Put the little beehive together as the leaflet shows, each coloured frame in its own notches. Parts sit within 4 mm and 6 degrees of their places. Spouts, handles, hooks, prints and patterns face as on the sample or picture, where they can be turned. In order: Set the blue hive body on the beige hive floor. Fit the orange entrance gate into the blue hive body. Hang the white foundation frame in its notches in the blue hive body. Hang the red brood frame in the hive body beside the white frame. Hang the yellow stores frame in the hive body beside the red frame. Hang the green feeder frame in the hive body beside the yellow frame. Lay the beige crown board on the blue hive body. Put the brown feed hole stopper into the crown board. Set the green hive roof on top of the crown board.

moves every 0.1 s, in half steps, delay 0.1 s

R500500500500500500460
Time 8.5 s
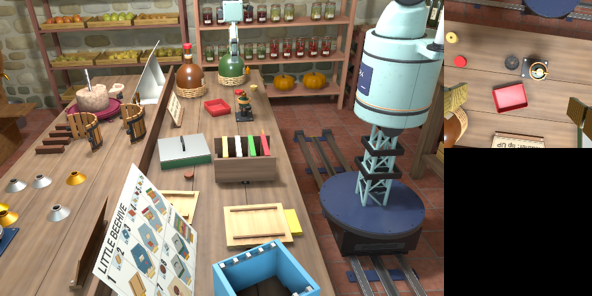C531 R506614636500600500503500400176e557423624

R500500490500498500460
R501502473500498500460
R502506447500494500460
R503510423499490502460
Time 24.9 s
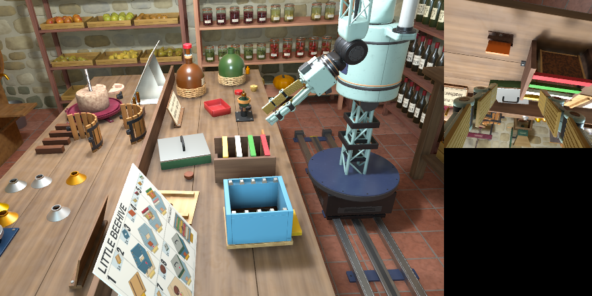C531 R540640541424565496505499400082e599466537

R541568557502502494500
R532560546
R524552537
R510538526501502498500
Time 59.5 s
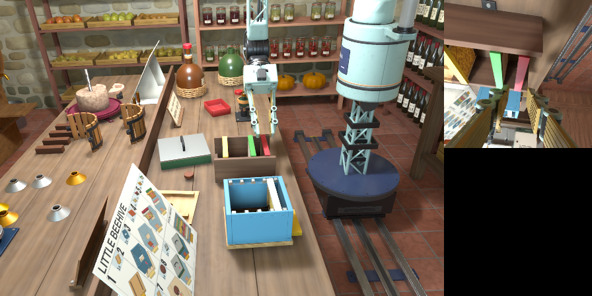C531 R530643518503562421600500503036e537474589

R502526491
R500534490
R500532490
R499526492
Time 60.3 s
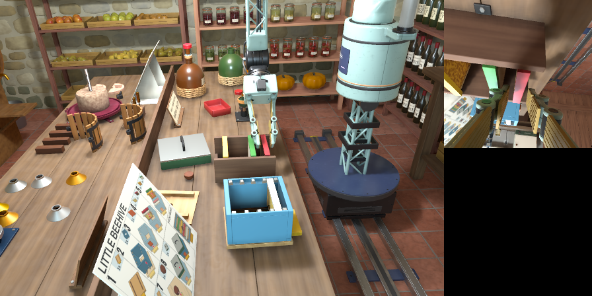C531 R531652515503562421600500503036e535482586

R500500500500500500474
hold
hold
hold
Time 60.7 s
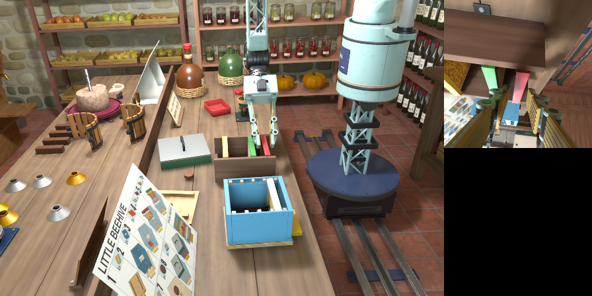C531 R531652515503562421600500503031e535482585

hold
hold
hold
R500500500502500501492
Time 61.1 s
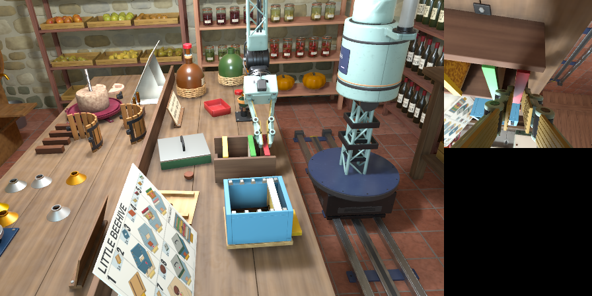C531 R531652515503562421600500503017e535482585

hold
hold
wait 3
R500494500500500500500
R500490500
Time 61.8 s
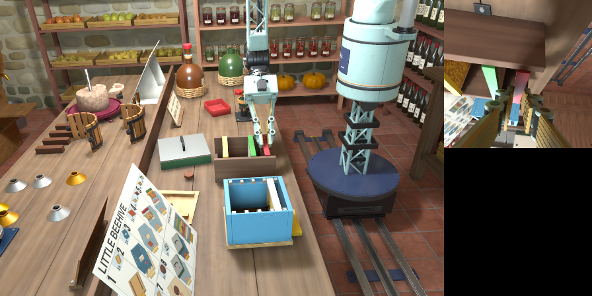C531 R531652515502562421600500503016e535482585

R500486500
R500480500
R500476500
R500472500
R500468500
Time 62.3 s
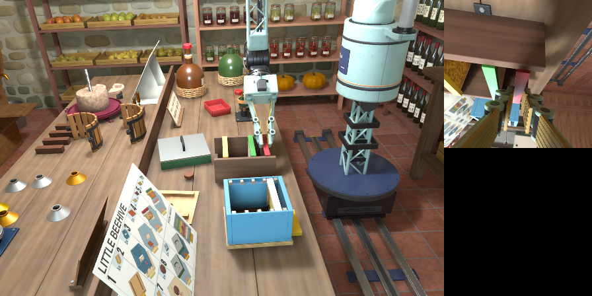C531 R531652515503562422600500503016e535482585

R499464502
R499462502
hold
hold
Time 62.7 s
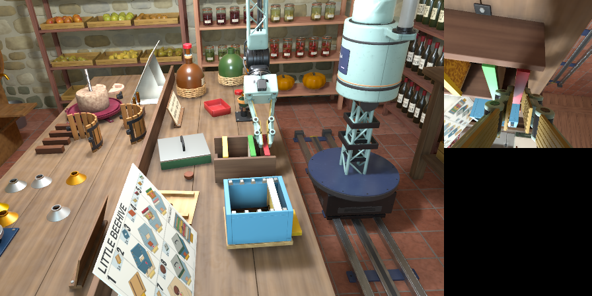C531 R531652515503563422600500503016e536481585

hold
hold
hold
hold
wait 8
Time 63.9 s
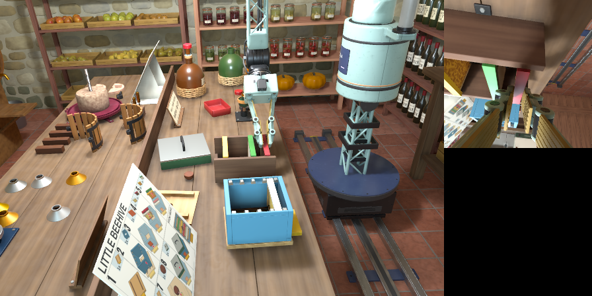C531 R531652515503563423600500503017e536480585

hold
hold
hold
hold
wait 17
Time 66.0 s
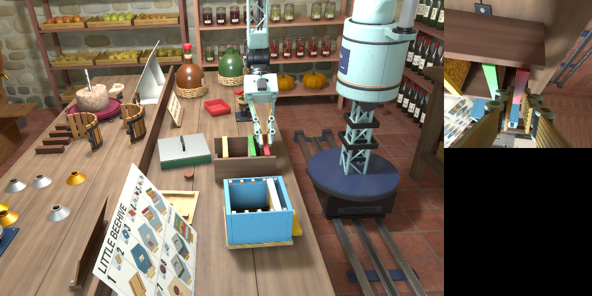C531 R531652515503564423600500503016e536480585

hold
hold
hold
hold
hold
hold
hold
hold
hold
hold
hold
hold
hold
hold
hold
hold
R499464502
hold
hold
hold
R499462502
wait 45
R499462502
hold
hold
hold
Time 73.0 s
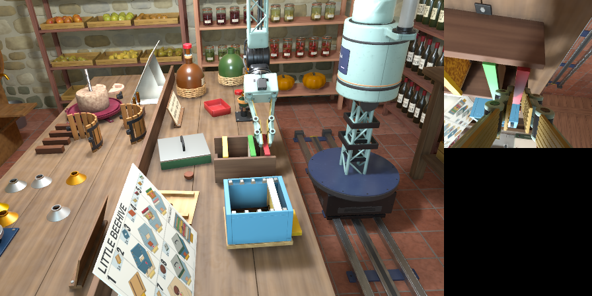C531 R531652515503564423600500503016e537480585

hold
hold
hold
hold
hold
hold
hold
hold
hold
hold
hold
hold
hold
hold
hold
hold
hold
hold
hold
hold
R499462502
hold
hold
hold
hold
hold
hold
hold
hold
hold
hold
hold
hold
hold
hold
hold
hold
hold
hold
R499462502
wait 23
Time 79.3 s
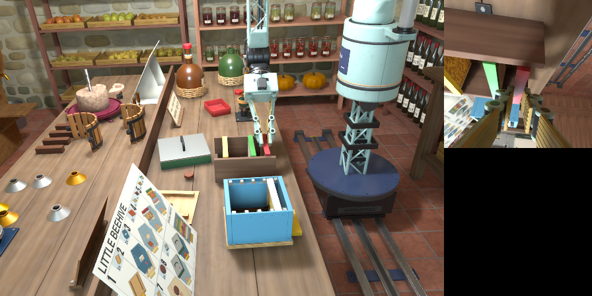C531 R531651515503564423600500503016e537479585

hold
R504520501504500498500
hold
hold
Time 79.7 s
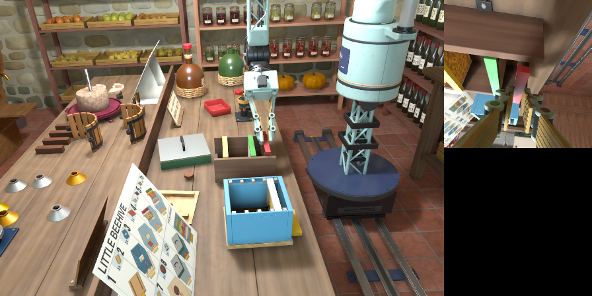C531 R531651514503564423600499504017e537478586

R501500506
hold
R500498500
R500494500
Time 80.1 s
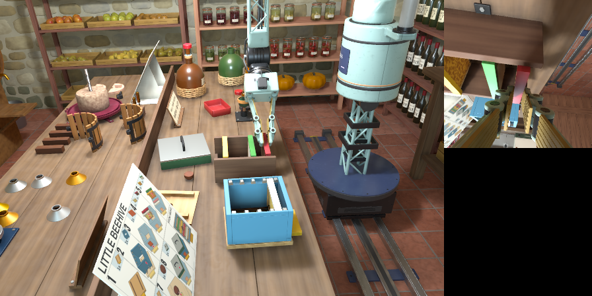C531 R531651515503564423600500503016e537479585

R500494500
R500492500
R500492500
R500492500
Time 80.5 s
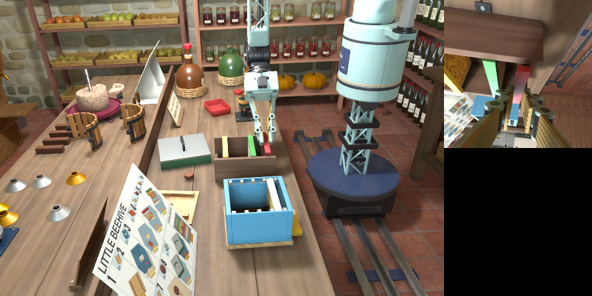C531 R531650515503564423600500503016e537478585

R499492502
R499492502
R500492500
hold
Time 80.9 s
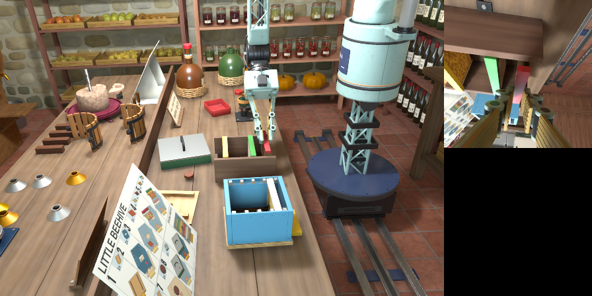C531 R531648515503564423600500503016e538477586

hold
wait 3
R499500502
hold
R499498502
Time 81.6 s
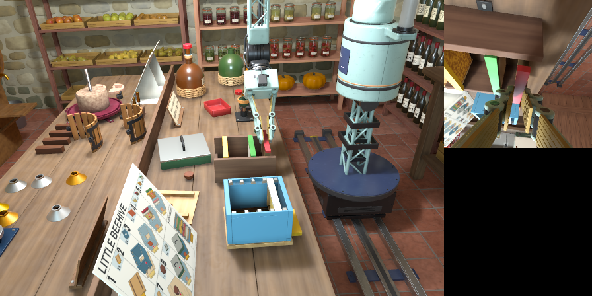C531 R531648515503564423600500503016e537477586

hold
hold
R500486500
R500466500
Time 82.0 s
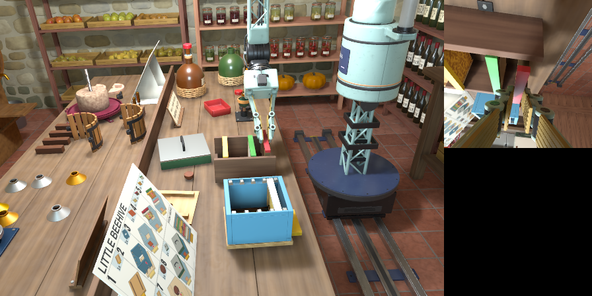C531 R531647515503563423600500503016e538476586

R502442501
R501426498
R500416490
R497418475
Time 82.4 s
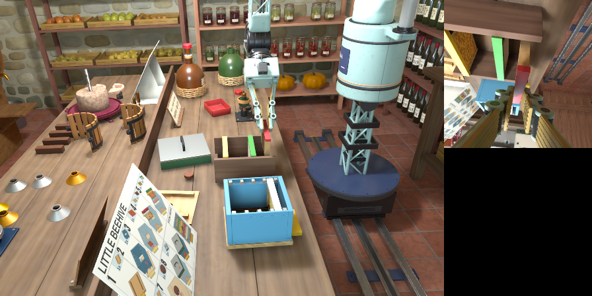C531 R531633515502564423600500503016e544462589

R493436445
R490456414
R489474396
R489480393499500502500
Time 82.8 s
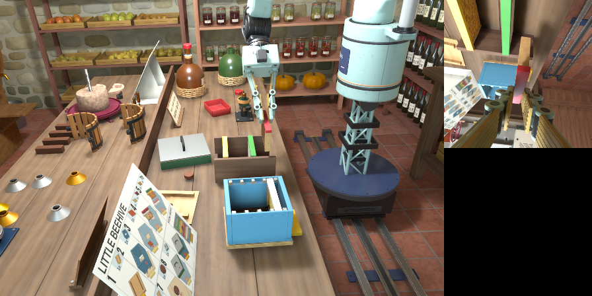C531 R529623499504564424600499504016e553455584

R488484395497500503500
R488490395
R487492392496500502500
R489494393496500502500
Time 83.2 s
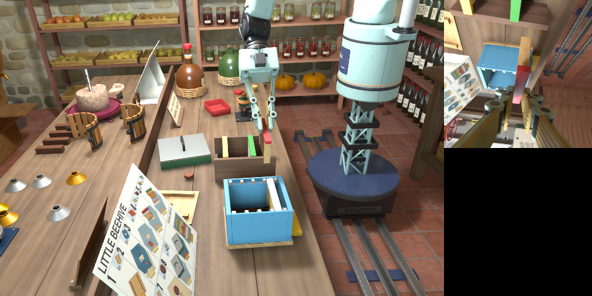C531 R526620477505564424600499506016e559458573

R489496393
R489496393496500502500
R489500399
R489504406
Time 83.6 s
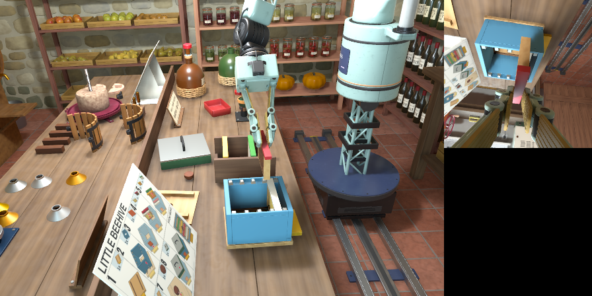C531 R524620457506564424600499507016e561463566

R492506421
R494510438
R496514458
R497516475
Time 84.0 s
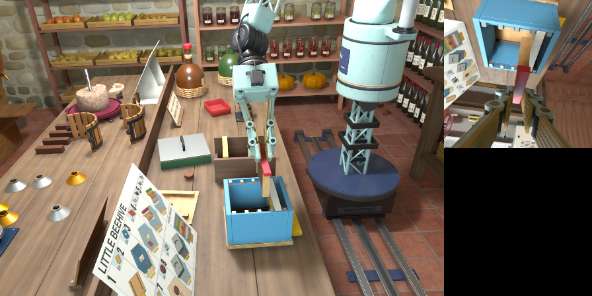C531 R522621442506564423600499507016e564471558

R498512490
hold
hold
hold
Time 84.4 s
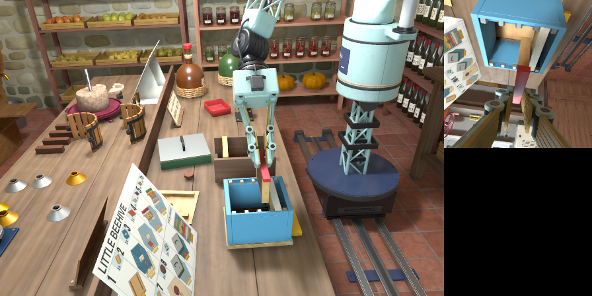C531 R521623440505563422600500506016e564474556

R500512500
R500524500
R501538498
R500546500
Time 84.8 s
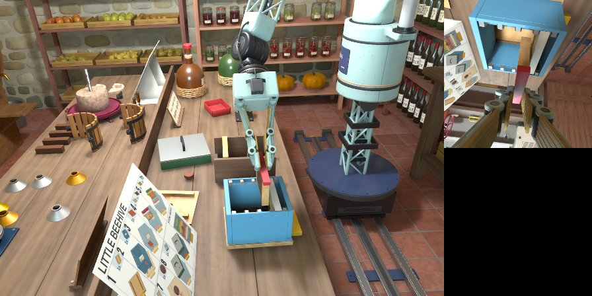C531 R522627440505563423600500506016e563477555

R500558500
R500566500
R500562500
R499548502499502502500
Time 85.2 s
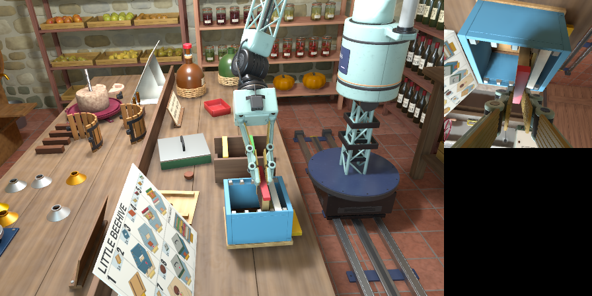C531 R522640439506563423600500507016e560488552

R499532502
R500522500
R500516500
R500514500
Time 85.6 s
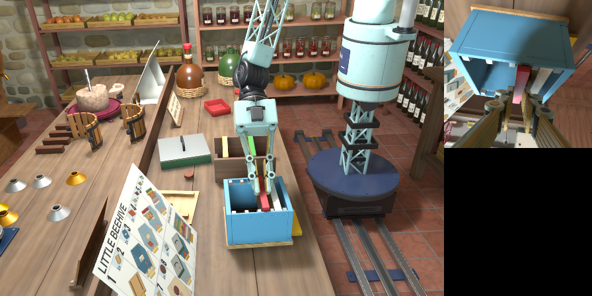C531 R521645440505563422600500506016e559492551

R500512500
R500510500
R502506501
hold
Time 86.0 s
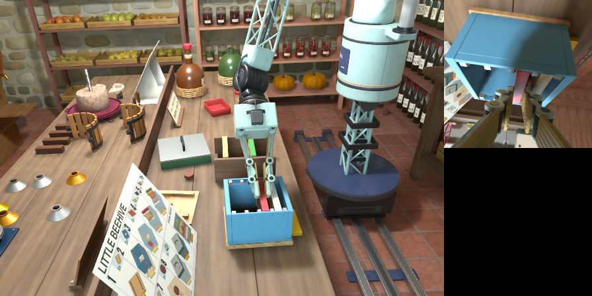C531 R521648440504563422600500506016e559494551

hold
hold
R500500500500500500510
R500500500500500500505
hold
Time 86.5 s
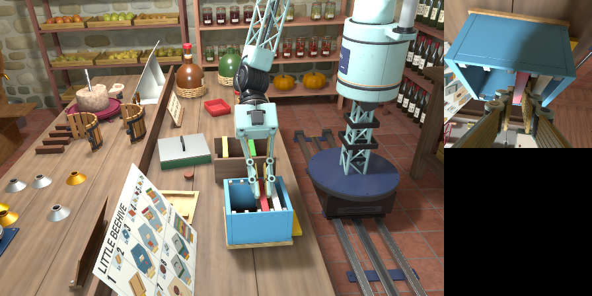C531 R522648440504563422600500506022e559494551

hold
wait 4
R500492500
R500478500
R494462513
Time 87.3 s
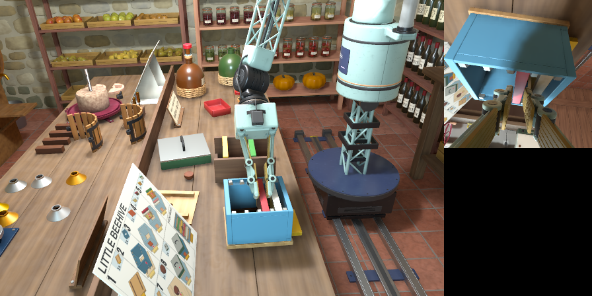C531 R522647440504563422600500506022e559492551

R485454537
R477458566501500498514
R471472587
R466488599
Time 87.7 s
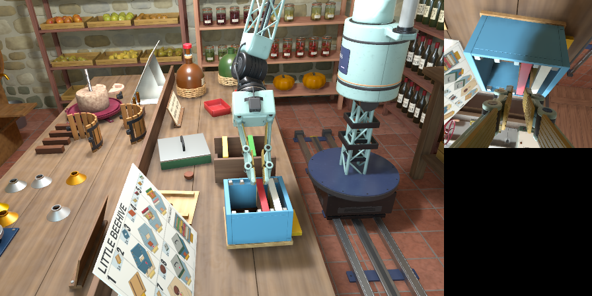C531 R518638449503563422600501505022e556482559

R464496605
R467500604
R467502604500500500500
R465504603
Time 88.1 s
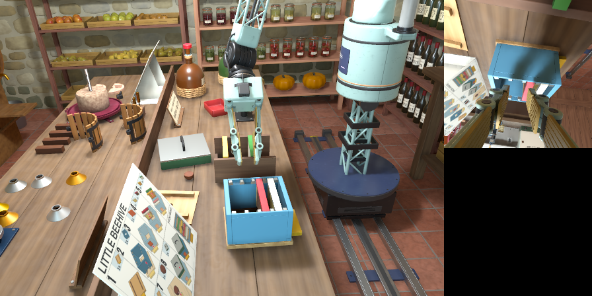C531 R512637471503563422600501505036e548478571

R464504605501500498500
R462506603501500498500
R464508605
R466512602501500498500
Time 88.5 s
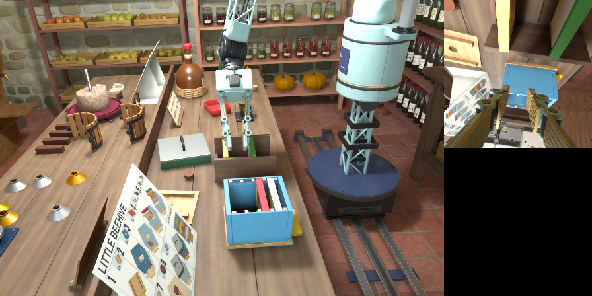C531 R504638492502562422600501503036e539476585

R469514596
R472516583501500498500
R475516569
R482518550
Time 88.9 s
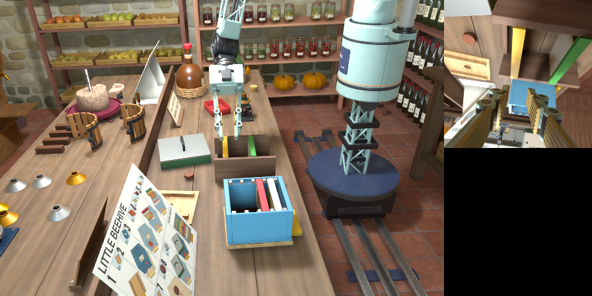C531 R499640509502562422600501503036e533476595

R488520531
R493516515
hold
hold
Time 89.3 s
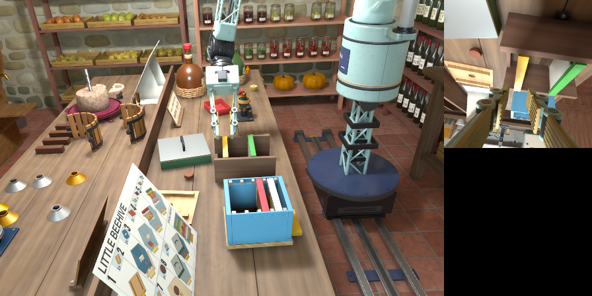C531 R496644517502562422600500503036e528479600

hold
R499514494500500500500
R500526490
R500534487498500499500
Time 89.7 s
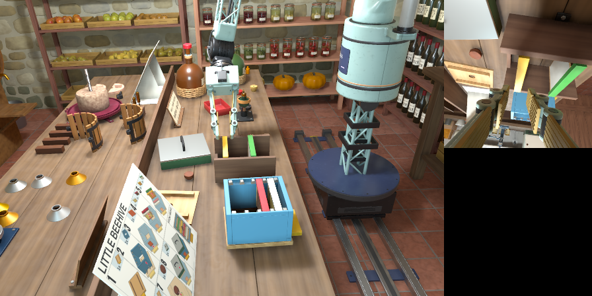C531 R496644517502562422600500503036e528480600

R502530488
R500526490
R501522493
R501512496
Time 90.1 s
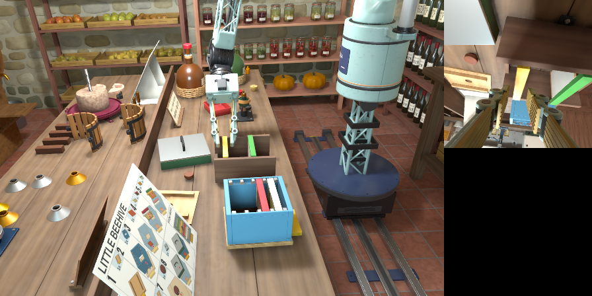C531 R496651514503562421600500503036e526488597

hold
hold
R500500500500500500474
R500500500
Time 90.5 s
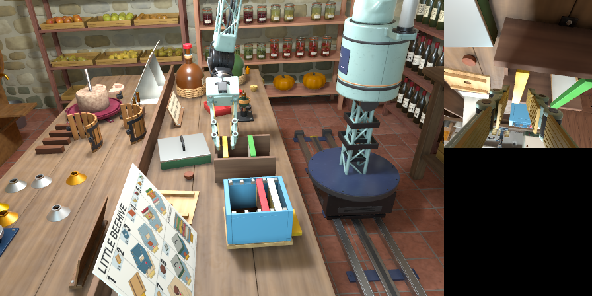C531 R496652514502562421600500503036e526488597

hold
hold
hold
hold
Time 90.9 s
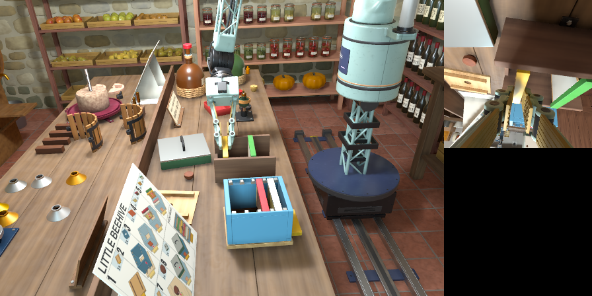C531 R496652514503562421600500503017e526488597

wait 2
R500496500
R500492500
R500488500
R500482500
R500478500
R500474500
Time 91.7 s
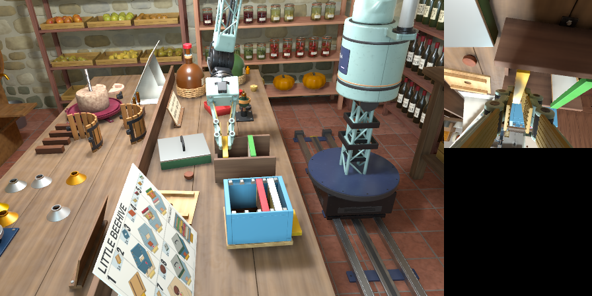C531 R496652514503562421600500503017e527488597

R500470500
R500468500
R500466503
hold
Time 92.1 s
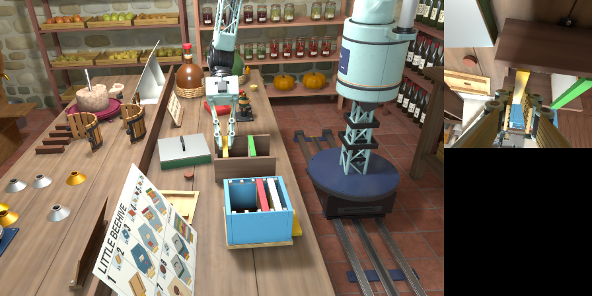C531 R496652514503563423600500503017e527486596

hold
hold
hold
hold
hold
R502464501
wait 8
R500462503
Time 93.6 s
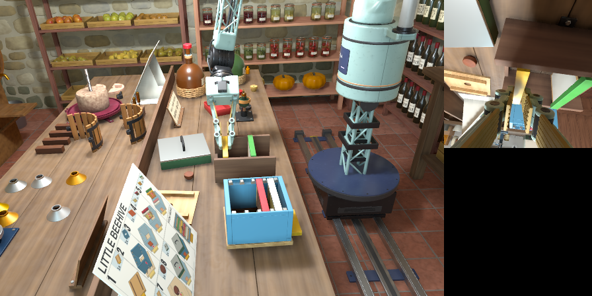C531 R496652514502564423600500503017e528486596

hold
hold
hold
hold
hold
hold
hold
hold
hold
hold
hold
R502460501
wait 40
R500460503
hold
hold
hold
hold
hold
hold
hold
hold
hold
hold
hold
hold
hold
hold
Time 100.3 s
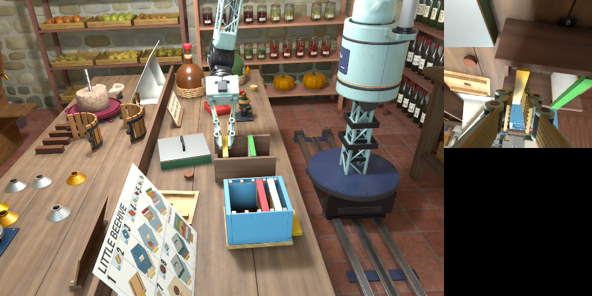C531 R496652514502564423600500503017e528485596

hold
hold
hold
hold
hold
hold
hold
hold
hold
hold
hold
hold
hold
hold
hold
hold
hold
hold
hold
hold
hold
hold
R500460503
hold
hold
hold
hold
hold
hold
hold
hold
hold
hold
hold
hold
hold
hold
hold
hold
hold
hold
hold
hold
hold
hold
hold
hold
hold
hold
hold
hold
R500458503
hold
hold
hold
hold
hold
hold
hold
hold
hold
hold
hold
hold
hold
hold
hold
hold
hold
R500460503
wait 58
R499460502
hold
hold
hold
hold
hold
hold
hold
hold
hold
hold
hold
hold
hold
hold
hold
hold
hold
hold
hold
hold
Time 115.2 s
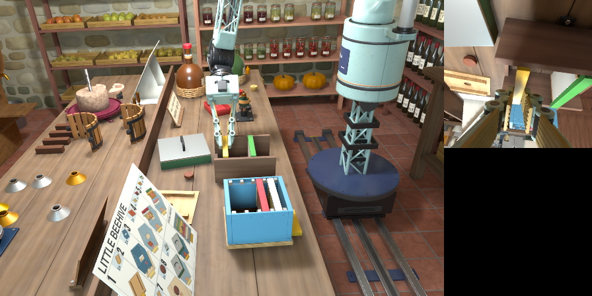C531 R496652514503564423600500503017e528485596

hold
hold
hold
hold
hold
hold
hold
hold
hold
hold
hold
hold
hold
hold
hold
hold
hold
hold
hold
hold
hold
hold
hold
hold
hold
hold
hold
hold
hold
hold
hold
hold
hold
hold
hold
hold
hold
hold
R499460502
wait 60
R499460502
hold
hold
hold
hold
hold
hold
hold
hold
hold
hold
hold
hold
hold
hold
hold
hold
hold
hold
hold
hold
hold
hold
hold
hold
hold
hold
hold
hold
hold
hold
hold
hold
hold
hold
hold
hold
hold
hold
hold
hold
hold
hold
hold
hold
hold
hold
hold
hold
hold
R499460502
hold
hold
hold
hold
hold
hold
hold
hold
hold
hold
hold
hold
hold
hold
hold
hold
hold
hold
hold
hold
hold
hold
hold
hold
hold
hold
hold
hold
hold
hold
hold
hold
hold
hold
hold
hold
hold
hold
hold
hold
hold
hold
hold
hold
R499460502
hold
hold
hold
hold
hold
hold
hold
hold
hold
hold
hold
hold
hold
hold
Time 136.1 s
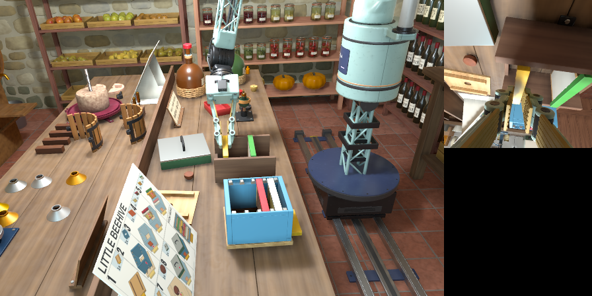C531 R496651514503564423600500503017e528485596

hold
hold
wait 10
R500498503
hold
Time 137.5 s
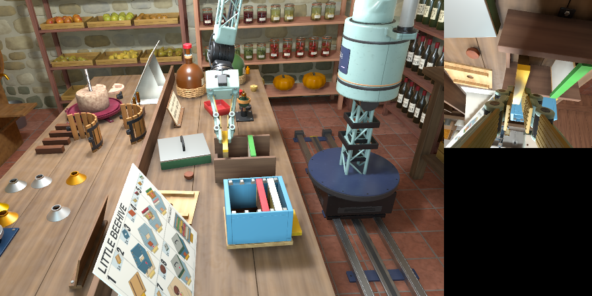C531 R496646514502562422600500503017e528482597

hold
hold
hold
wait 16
R500484500
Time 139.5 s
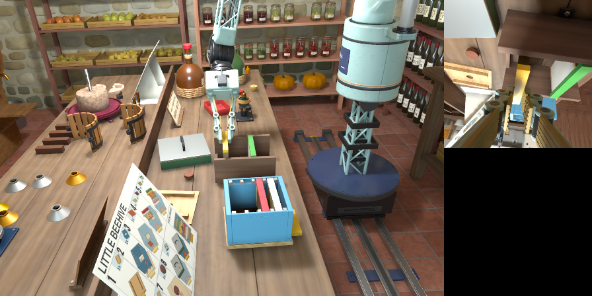C531 R496646514503562421600500503017e528482598

R500464500
R500440500
R501424498
R503414487
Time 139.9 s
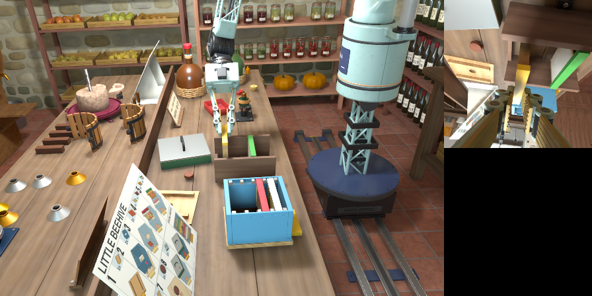C531 R496636514502562421600500503017e532473599

R507412469
R515428440
R521448417
R524468401
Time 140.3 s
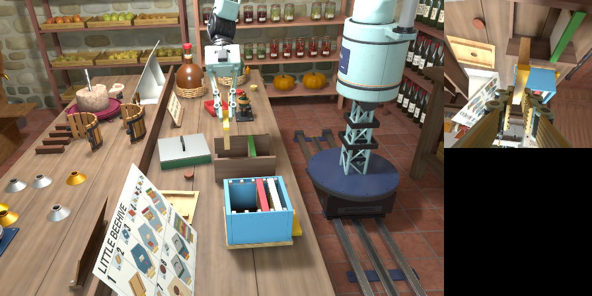C531 R498621505503562422600499503017e539463597

R525480399499500502500
R525488396
R528494396497498500500
R526498395
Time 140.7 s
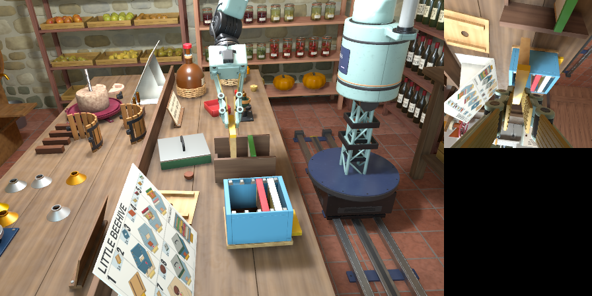C531 R503618484504563422600500504017e547462585

R525502396
R526504395497500503500
R526506398
R525508402499500502500
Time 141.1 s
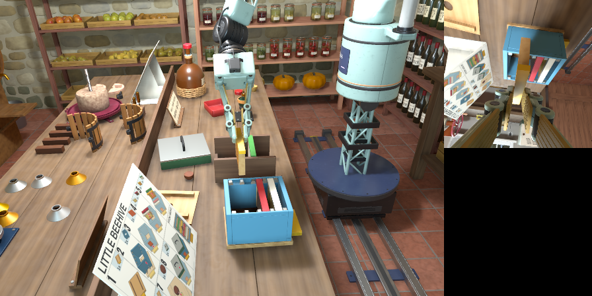C531 R508618462505563422600500506017e553467572

R522508410
R518512424
R515516440
R510518462
